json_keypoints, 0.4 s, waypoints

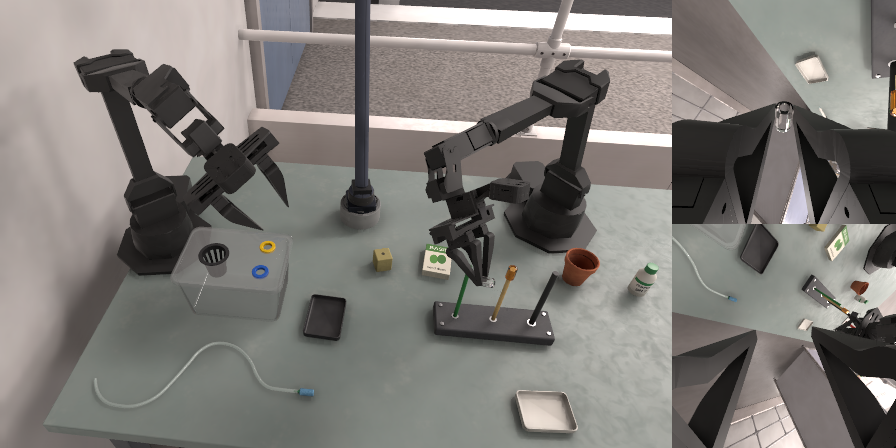R 350 -190 335, 12 55 -83, -47 77 44, 50. L 410 136 232, 67 27 -69, -62 71 -32, 15. Camera 885 -141 808, -73 7 -68, 8 100 1
{"right": {"points": [335.7, -256.5, 433.9, 366.7, -217.1, 319.3, 334.0, -163.6, 350.3]}, "left": {"points": [330.3, 104.0, 315.1, 399.5, 148.8, 226.2, 421.2, 124.0, 237.4]}}

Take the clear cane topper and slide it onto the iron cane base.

{"right": {"points": [347.7, -213.2, 427.0, 380.2, -158.7, 319.8, 344.4, -113.5, 352.4]}, "left": {"points": [308.8, 109.5, 319.2, 398.3, 138.4, 243.0, 410.0, 112.1, 252.9]}}
